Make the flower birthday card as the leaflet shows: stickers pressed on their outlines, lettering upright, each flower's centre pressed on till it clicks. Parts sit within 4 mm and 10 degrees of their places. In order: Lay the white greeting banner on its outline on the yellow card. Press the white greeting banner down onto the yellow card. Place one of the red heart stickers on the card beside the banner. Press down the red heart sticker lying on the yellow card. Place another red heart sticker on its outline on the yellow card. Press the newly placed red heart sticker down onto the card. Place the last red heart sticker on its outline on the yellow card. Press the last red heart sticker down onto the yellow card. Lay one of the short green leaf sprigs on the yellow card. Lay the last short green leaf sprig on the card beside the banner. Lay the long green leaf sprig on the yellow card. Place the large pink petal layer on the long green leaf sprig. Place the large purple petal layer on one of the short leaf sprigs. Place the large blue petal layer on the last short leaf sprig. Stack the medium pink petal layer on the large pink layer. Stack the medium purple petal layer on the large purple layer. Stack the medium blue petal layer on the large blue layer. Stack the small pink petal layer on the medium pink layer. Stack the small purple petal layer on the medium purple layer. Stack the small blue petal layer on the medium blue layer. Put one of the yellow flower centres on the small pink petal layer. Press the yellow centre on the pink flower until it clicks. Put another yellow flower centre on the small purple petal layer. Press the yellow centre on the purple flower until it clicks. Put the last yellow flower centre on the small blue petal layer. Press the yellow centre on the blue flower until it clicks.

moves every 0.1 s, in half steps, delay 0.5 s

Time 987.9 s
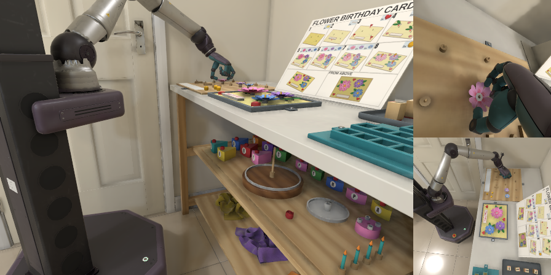C518 R517525547500600500599500490027t517517607i516574609m506544569r490540562l478540555e431437490

R500472500
R502462490500498500500
R506458472500496500500
R511462446500494500500
R515476421500490500500
R520488400500486500500
R524496382500484500500
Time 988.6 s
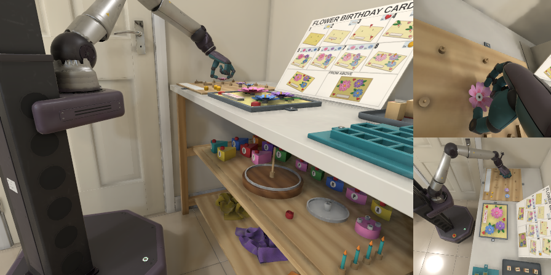C518 R517522547500600500599500490027t517517607i516574609m506544568r490541561l478540555e431436489

R525500373500482500500
R526500367500482500500
R526500367500482500500
R527498365500484500500
R526498367500484500500
